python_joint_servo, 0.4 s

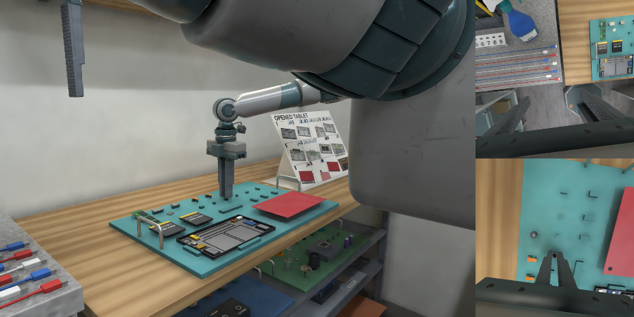R joints 84 38 -99 92 85 -78 -33, 644 -221 35, 0 1 -100, -100 4 0, 14. L joints 123 67 -95 122 -65 104 -122, 439 366 350, 0 0 -100, 0 -100 0, 128. Torso joints 693. Base. Camera -35 497 345, 65 -74 -20, -75 -66 0
right.servo_j([1.475, 0.657, -1.723, 1.609, 1.489, -1.358, -0.569])
right.gripper.move(0.014)
left.servo_j([2.149, 1.171, -1.660, 2.130, -1.138, 1.822, -2.136])
left.gripper.move(0.128)
torso.move(0.693)
base.move(0.000, 0.000, 0.000)

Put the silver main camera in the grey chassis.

right.servo_j([1.490, 0.645, -1.716, 1.649, 1.492, -1.378, -0.518])
right.gripper.move(0.012)
